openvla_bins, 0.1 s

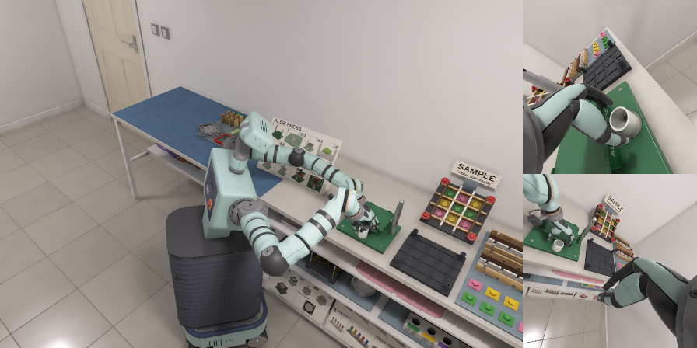R 345 200 1283, -3 79 61, 95 -16 26, 1, tips 13 29 105, 14 49 105, 5 36 62. L 461 233 1631, -4 81 58, -90 -28 33, 60, tips 12 -4 105, 18 -74 105, 3 -79 105. Base. Camera 1240, 3 -79 -61

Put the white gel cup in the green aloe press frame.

128 128 128 128 128 128 4 128 128 128 128 128 128 128 128 128 119 116 129 128 133 132 189 128 128 128 128 128 128 128 128 128 128 128 128
